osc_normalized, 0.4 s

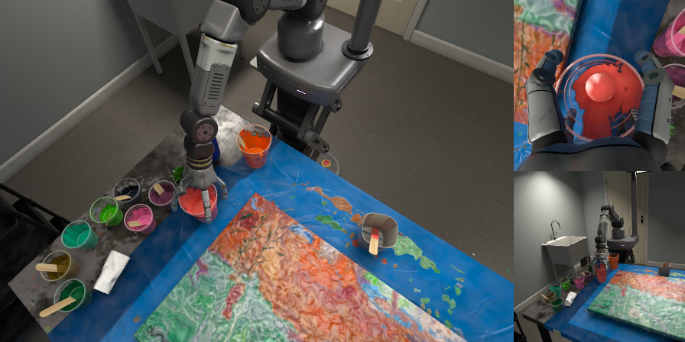R 548 64 950, 41 14 -90, -40 -86 -31, 120, tips 0 -68 123, 67 0 123, 0 66 123, -67 0 123. Camera 673 403 1687, -34 -33 -88, -62 78 -5

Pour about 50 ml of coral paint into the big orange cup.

[0.000, 0.000, 0.000, 0.000, 0.000, 0.000, -0.73, 0.000, 0.015, 0.000, -0.031, 0.000, 0.000, 0.000, -0.031, 0.000, 0.031, 0.000, 0.000]
